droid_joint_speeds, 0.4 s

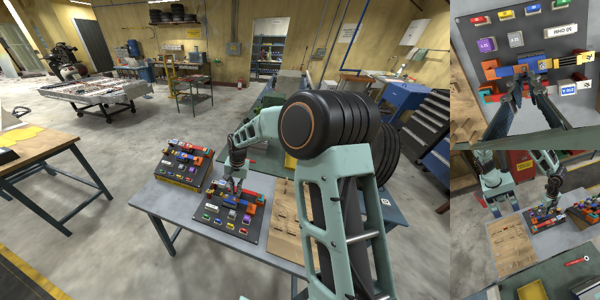R joints -29 34 9 98 -7 49 -145, 448 294 110, 0 -1 -100, -10 99 -1, 12. Torso joints 399. Base. Camera 1 168 691, 75 30 -59, 37 -93 0

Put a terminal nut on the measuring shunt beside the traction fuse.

[-0.27, 0.32, 0.17, -0.58, -0.15, 0.29, -0.27, 1.00, 0.000, 0.000, 0.000, 0.000]
